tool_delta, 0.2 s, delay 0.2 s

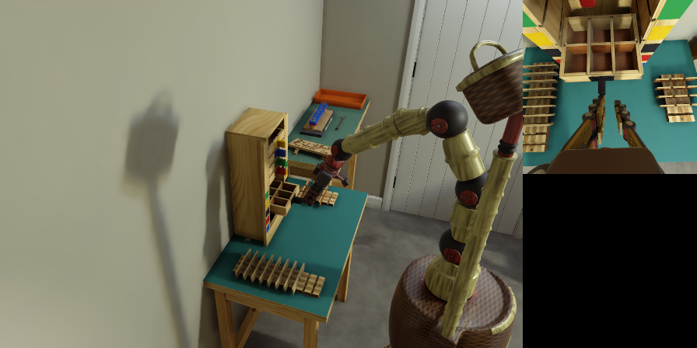R 162 1086 1402, -39 91 15, 37 1 93, 19. Base. Camera 1268, -2 56 82, 100 3 0

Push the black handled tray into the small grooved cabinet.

R543500519500500500500 B500500500
